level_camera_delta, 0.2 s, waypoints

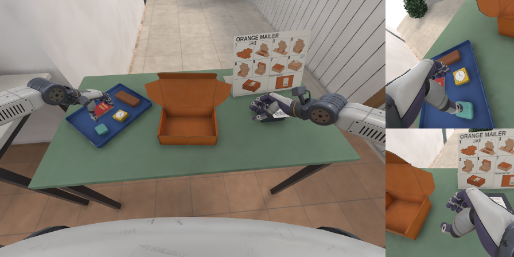R 242 463 407, -64 76 4, 7 0 100, 39, tips 15 20 124, 21 74 125, 4 74 125, -12 75 122, -27 77 109. L -396 516 461, 0 100 0, -31 0 -95, 84, tips 15 3 124, 21 -96 126, 4 -96 125, -12 -97 122, -27 -94 107. Base. Head 0 55. Camera 1404, 0 82 58, 100 0 0

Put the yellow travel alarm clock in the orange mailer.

R497499499500500500501t500500500i500500500m500500500r500501500l500500500 L497501499501500500499t500500500i500500500m500500500r500499500l499497498 B498532452
